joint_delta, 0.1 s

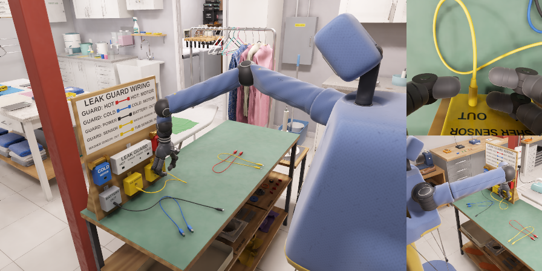R joints 101 22 -115 83 -70 10 60, 888 -112 77, 4 0 -100, -1 100 0, 29, tips 0 -26 158, 15 25 160, -15 25 160. Torso joints 692. Base. Camera -22 801 843, 54 -74 -40, -81 -58 -2

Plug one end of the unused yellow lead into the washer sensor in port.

R509508507520491500510499t500500500i500501500m500500500 B500500500
